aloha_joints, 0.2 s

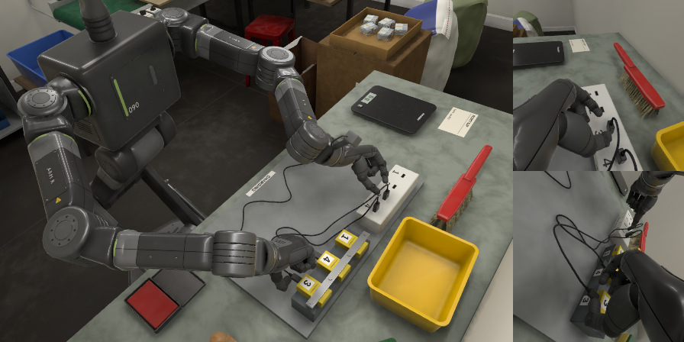R joints 75 34 -63 60 99 -68 -75, 632 -198 67, 31 1 -95, 7 100 3, 13, tips 18 27 107, 17 67 108, 7 44 68, -10 41 60, -22 40 54. L joints 81 6 -82 57 25 -93 145, 699 100 90, 63 -7 -77, -13 -99 -2, 15, tips 15 -26 124, 15 -67 125, 6 -44 73, -10 -41 64, -22 -39 58. Torso joints 313. Base. Camera 830 -561 790, -42 57 -71, 85 52 -8
[1.418, 0.097, -1.438, 0.995, 0.440, -1.618, 2.538, 0.15, 0.015, -0.026, 0.124, 0.015, -0.067, 0.125, 0.006, -0.044, 0.073, -0.010, -0.041, 0.064, -0.022, -0.039, 0.058, 1.306, 0.602, -1.091, 1.053, 1.731, -1.186, -1.308, 0.14, 0.018, 0.027, 0.107, 0.017, 0.067, 0.108, 0.007, 0.044, 0.068, -0.010, 0.041, 0.060, -0.022, 0.040, 0.054, 0.313, 0.000, 0.000, 0.000]

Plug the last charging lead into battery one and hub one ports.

[1.465, 0.174, -1.459, 1.156, 0.482, -1.708, 2.387, 0.16, 0.015, -0.025, 0.124, 0.015, -0.067, 0.125, 0.006, -0.044, 0.073, -0.010, -0.041, 0.066, -0.021, -0.039, 0.059, 1.336, 0.686, -1.129, 1.227, 1.694, -1.133, -1.097, 0.14, 0.017, 0.027, 0.106, 0.017, 0.067, 0.108, 0.007, 0.043, 0.073, -0.010, 0.039, 0.064, -0.021, 0.039, 0.058, 0.311, 0.000, 0.000, 0.000]
